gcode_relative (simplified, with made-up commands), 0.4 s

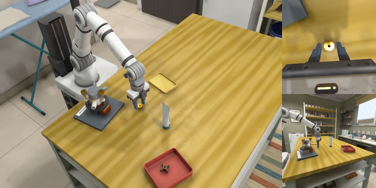R 573 -63 26, 0 0 -100, 12 99 0, 40. Camera 1236 -738 1025, -49 52 -70, 77 63 -7

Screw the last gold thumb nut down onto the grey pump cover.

G91 G1 X0.2 Y0.0 Z-5.3 A0.2 B-0.1 C0.3 S40.0
